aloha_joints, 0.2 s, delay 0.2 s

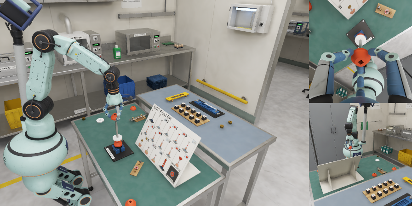R joints 35 5 112 6 55 119, 329 -228 266, 0 0 -100, -92 -39 0, 46, tips 0 -28 146, 25 15 146, -31 18 146. Torso joints 262. Base. Camera -50 -1179 902, 49 72 -48, 83 -56 1
[0.610, 0.093, 1.960, 0.102, 0.962, 2.075, 0.33, 0.000, -0.028, 0.146, 0.025, 0.015, 0.146, -0.031, 0.018, 0.146, 0.262, 0.000, 0.000, 0.000]

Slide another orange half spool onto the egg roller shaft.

[0.606, 0.096, 1.976, 0.099, 0.932, 2.080, 0.22, 0.000, -0.022, 0.145, 0.017, 0.011, 0.143, -0.023, 0.014, 0.144, 0.262, 0.000, 0.000, 0.000]
